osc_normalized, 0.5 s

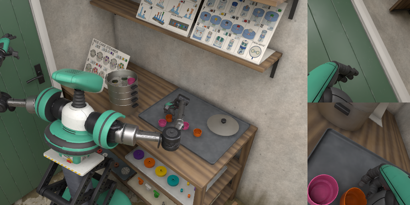R 538 -316 840, -2 -1 -100, 46 89 -2, 41, tips 15 8 124, 15 85 125, 6 44 74, -10 41 66, -21 39 59. L 149 471 1309, 72 30 -62, -45 -48 -75, 96, tips 15 12 123, 21 -106 124, 4 -106 125, -13 -107 122, -28 -104 102. Base. Camera -699 -896 2052, 68 38 -63, 49 -87 0

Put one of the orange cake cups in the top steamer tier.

[0.001, -0.002, -0.031, 0.000, 0.000, 0.000, 0.25, 0.000, 0.023, 0.000, 0.000, -0.026, 0.000, 0.000, 0.000, 0.000, 0.000, 0.000, 0.000, 0.000, 0.000, 0.000, 0.000, 0.000, 0.000, 0.000, 0.000, 0.000, -1.00, 0.000, 0.000, 0.000, 0.000, 0.000, 0.000, 0.000, 0.000, 0.000, 0.000, 0.000, 0.000, 0.000, 0.000, 0.000, 0.000, 0.000, 0.000]
